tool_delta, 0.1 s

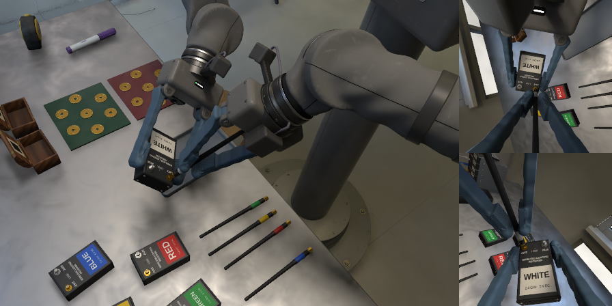R -67 529 349, -31 38 -87, -77 -64 -1, 54. L -13 493 334, -64 77 -1, 77 64 0, 7. Camera 722, 6 81 58, 100 -8 0

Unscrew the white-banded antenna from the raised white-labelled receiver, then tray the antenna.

R500500500500500500491 L500500500500501429493
